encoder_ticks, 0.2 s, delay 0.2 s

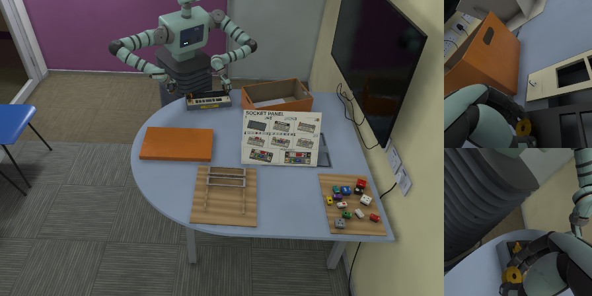R joints 30 99 -41 124 144 -65 -64, 322 -301 130, 0 0 -100, -18 98 0, 16, tips 13 24 104, 20 53 105, 5 53 105. L joints 68 35 -79 117 69 -122 148, 433 50 61, 0 0 -100, -98 -20 0, 16, tips 12 -23 104, 20 -52 106, 5 -50 105. Torso joints 218. Base. Camera 2024 -1199 1419, -58 45 -68, 60 80 2
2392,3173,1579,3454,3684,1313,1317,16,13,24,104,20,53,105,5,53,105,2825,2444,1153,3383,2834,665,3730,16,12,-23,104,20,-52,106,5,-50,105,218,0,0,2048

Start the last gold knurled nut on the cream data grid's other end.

2392,3174,1579,3454,3685,1313,1316,1,15,43,98,19,43,102,4,44,101,2839,2577,1122,3426,2638,1124,3187,1,16,-42,98,18,-39,101,4,-43,102,218,0,0,2048
